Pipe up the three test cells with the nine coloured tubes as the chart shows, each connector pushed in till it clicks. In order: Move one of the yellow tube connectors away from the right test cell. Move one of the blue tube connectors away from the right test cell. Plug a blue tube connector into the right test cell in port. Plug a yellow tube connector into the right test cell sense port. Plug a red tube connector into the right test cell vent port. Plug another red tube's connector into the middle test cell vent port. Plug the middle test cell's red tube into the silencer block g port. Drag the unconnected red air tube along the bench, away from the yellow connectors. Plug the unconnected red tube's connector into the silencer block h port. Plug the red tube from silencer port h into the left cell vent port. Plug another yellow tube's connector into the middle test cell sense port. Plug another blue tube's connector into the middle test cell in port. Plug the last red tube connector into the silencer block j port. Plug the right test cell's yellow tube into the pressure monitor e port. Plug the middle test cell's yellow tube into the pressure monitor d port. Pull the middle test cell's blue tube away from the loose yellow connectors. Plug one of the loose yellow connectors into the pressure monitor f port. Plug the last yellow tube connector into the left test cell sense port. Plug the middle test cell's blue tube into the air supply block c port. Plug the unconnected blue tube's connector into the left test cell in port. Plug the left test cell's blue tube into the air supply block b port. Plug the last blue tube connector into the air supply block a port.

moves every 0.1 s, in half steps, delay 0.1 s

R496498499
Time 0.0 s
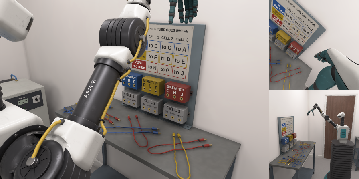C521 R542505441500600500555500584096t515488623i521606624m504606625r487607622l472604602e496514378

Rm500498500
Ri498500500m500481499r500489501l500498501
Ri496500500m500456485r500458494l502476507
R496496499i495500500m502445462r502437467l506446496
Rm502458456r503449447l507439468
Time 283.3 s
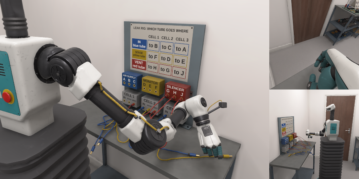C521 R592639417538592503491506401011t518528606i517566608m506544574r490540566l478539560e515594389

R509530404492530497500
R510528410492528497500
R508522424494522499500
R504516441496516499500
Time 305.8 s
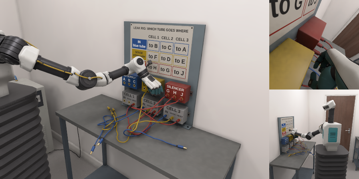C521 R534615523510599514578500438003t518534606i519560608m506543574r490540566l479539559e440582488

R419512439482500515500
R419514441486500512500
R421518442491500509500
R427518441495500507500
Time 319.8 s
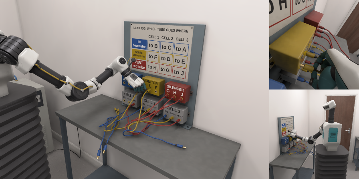C521 R514615540521594527575502434000t517537606i519556608m507545563r490543556l478542551e429594490

hold
hold
R497490506
R499488510
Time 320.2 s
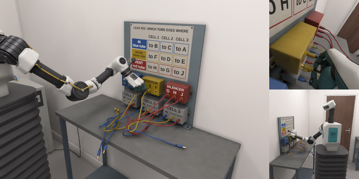C521 R513615541521594527575502434000t517537606i519556608m507545563r490543556l478542551e429594490

R502488514
R502488516
R502488518
R504490518
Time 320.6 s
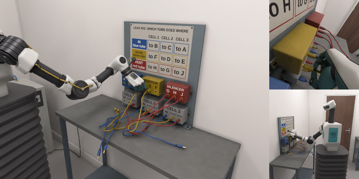C521 R514614541521594526575502434000t516538606i519557609m507545563r490543556l478542551e429593493

R505492520
R503492522
R505492522
hold
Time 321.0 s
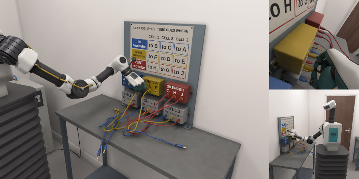C521 R514614542521594526575502434000t516538606i519557609m507545563r490543556l478542551e429593494

R504492518
hold
hold
R501496508t502508496i501490495m500500501
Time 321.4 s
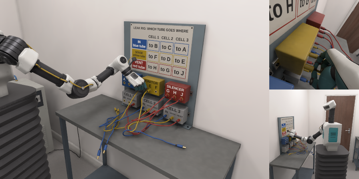C521 R514614542521594526575502434000t516538606i519557609m507545563r490543556l478542551e429593494

R500498502t502501499i501497497m500499505r500498503l501499503
R500498500t501494501i499505499m500499506r500498507l501498507
Rt501491500i499508499m500498508r500498508l500498505
Rt501490501i499508500m500500507
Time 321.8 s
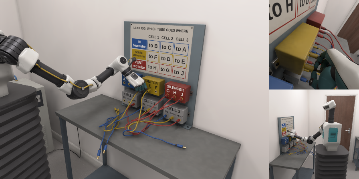C521 R515614543521594527576502434004t517533607i518561607m507543569r490541563l479540557e429593493

Rt500494500i499506500r500499503l500500502
Rt500498500i500501500r500500502
hold
Rt500501500l501500501
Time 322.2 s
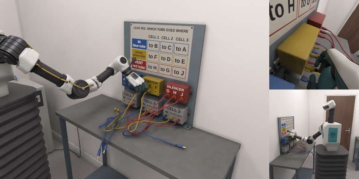C521 R515614543521594527576502435011t518528607i518565607m507544574r490540566l478540558e429593493

hold
Ri500500501
R497496496l500500501
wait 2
Ri499501500
hold
Ri499502500
Rt500499501i500502502
Rt500493509i498510511
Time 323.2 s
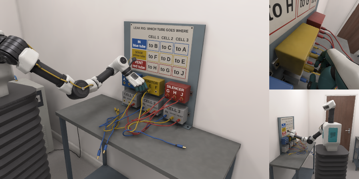C521 R515614542521594527576502435010t518529607i518564608m507544574r490541566l478539560e429593492

Rt502482516i497525517
Rt500470516i497534514
Rt500470509i499531506
R503500495t498478501i501521499
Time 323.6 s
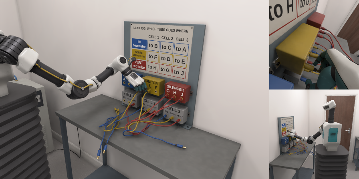C521 R514614543521594527576502435045t518505624i514586627m507544574r490541566l478539560e429593493

Rt497489498i502518495
Rt498494499i503518495
Rt498497499i503520494
Ri503522493
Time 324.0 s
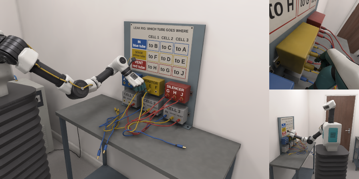C521 R514615543521594527575502434065t516488623i514594627m507544574r490541566l478539560e429593493

Ri504523492
R503478492500498500500t500511501i501498498
R492448487498496498500t500516501i501494499
R464434491498494498500t500515501i500493499
